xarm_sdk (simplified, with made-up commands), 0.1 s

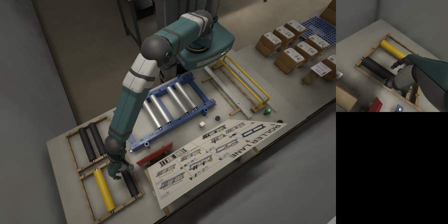R 380 -600 82, 19 32 -93, -1 -94 -33, 17, tips 21 36 125, 21 96 126, 6 40 64. Base. Camera 574 -462 902, -39 21 -90, 52 86 -3
arm.set_servo_cartesian([379.8, -600.3, 82.0, -160.5, -10.4, -4.3])
arm.set_gripper_position(154)
arm.move_thumb(20.5, 35.7, 124.6)
arm.move_index(21.1, 95.8, 125.5)
arm.move_middle(5.7, 40.4, 64.2)
base.move(0.0, 0.0, 0.0)

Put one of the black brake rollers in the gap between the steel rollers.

arm.set_servo_cartesian([379.8, -600.4, 76.8, -160.5, -10.4, -4.3])
arm.set_gripper_position(157)
arm.move_thumb(20.1, 35.3, 125.4)
arm.move_index(21.8, 95.7, 125.4)
arm.move_middle(5.8, 40.1, 64.3)
